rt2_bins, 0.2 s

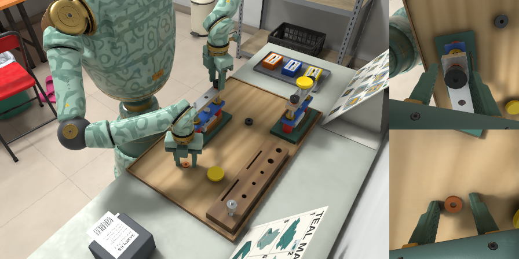R 433 -197 21, 1 0 -100, 87 50 1, 42. L 384 45 173, -1 0 -100, 92 -39 -1, 44. Base. Camera 870 -676 822, -45 54 -71, 79 61 -4

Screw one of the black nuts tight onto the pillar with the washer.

0 128 128 128 128 128 128 157 129 129 128 129 126 145 152 128 128 128
